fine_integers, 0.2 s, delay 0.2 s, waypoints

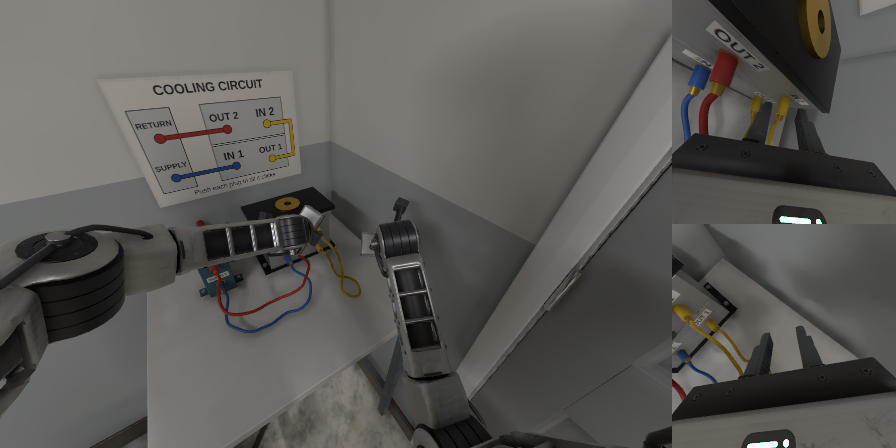R 535 -251 131, 65 -24 -72, -36 -93 -1, 33. L 658 -96 137, 75 -32 -57, 28 -64 72, 34. Base. Head -15 36. Camera 124 -22 541, 78 -21 -59, -26 -97 0
53501,-25063,13064,27595,-5175,11062,3349,65767,-9622,13715,22115,7751,9043,3350,0,0,0,-2606,6282

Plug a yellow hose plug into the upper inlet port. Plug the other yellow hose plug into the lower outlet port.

53536,-25020,13041,27592,-5177,11058,3349,60921,-7872,18126,21643,9996,9942,3350,43,-6,4,-2625,6276
